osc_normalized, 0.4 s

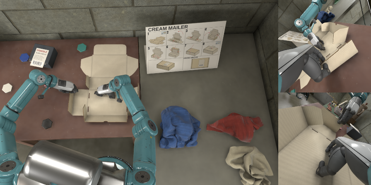R 524 -5 -3, -11 -1 -99, 9 100 -2, 23, tips 17 20 106, 17 72 106, 6 44 73. L 516 178 65, 0 -3 -100, -11 99 -3, 0, tips 18 -36 105, 20 -52 105, 6 -44 70. Base. Camera 96 -231 1384, 32 3 -95, 7 -100 0

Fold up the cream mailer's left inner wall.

[0.000, 0.000, 0.000, 0.000, 0.000, 0.000, 0.49, 0.000, 0.000, 0.000, 0.000, 0.000, 0.000, 0.000, 0.000, 0.000, 0.005, -0.139, 0.266, 0.056, 0.002, -0.003, 1.00, -0.004, -0.032, -0.009, 0.002, 0.029, -0.011, 0.001, 0.001, -0.009, 0.000, 0.000, 0.000]
